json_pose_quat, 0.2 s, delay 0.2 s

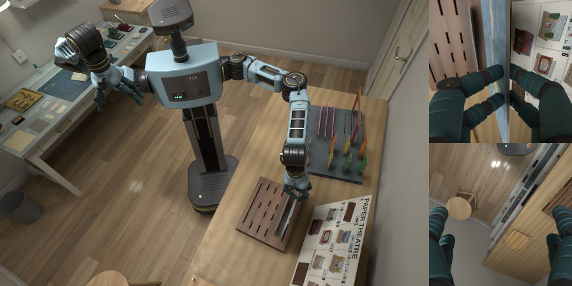R 362 -182 632, 0 0 -100, 0 100 0, 112, tips 19 -66 131, 19 66 131, -19 66 131, -19 -66 131. L 598 378 262, 14 13 -98, 56 80 19, 0, tips 19 10 132, 19 -3 127, -19 -2 126, -19 13 132. Base. Camera 998 146 1162, -61 -5 -79, 8 99 -13
{"right": {"position": [0.362, -0.182, 0.632], "rotation": [0.001, -0.001, 1.000, 0.000], "gripper": 0.112, "thumb": [0.019, -0.066, 0.131], "index": [0.019, 0.066, 0.131], "middle": [-0.019, 0.066, 0.131], "ring": [-0.019, -0.066, 0.131]}, "left": {"position": [0.598, 0.378, 0.262], "rotation": [0.048, 0.301, 0.949, 0.082], "gripper": 0.000, "thumb": [0.019, 0.010, 0.132], "index": [0.019, -0.003, 0.127], "middle": [-0.019, -0.002, 0.126], "ring": [-0.019, 0.013, 0.132]}, "base": [0.000, 0.000, 0.000]}

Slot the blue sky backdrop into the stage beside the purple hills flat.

{"right": {"position": [0.368, -0.186, 0.629], "rotation": [-0.001, 0.000, 1.000, 0.001]}, "left": {"position": [0.602, 0.374, 0.261], "rotation": [0.047, 0.302, 0.948, 0.084], "thumb": [0.019, 0.000, 0.127], "index": [0.019, 0.004, 0.124], "middle": [-0.019, 0.004, 0.123], "ring": [-0.019, 0.008, 0.131]}}
